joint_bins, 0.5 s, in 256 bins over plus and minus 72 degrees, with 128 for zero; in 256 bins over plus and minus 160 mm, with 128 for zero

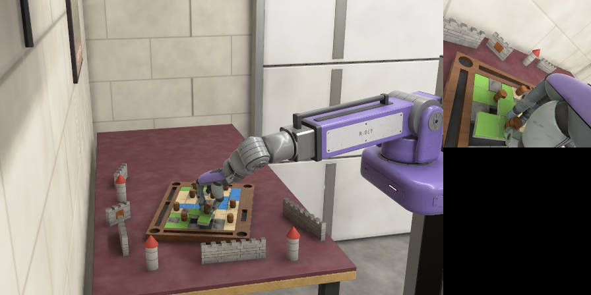R joints -13 86 36 -44 -68 71, 651 16 66, 7 -14 -99, 66 -73 15, 9, tips 15 36 121, 23 60 122, 6 60 123, -8 29 64, -17 31 56. Torso joints 608. Base. Camera 909 1299 672, -22 -92 -32, -97 23 -1

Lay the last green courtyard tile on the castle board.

128 128 128 128 128 128 0 127 127 128 128 128 128 128 128 128 128 128 128 128 128 128 128 128 128 128
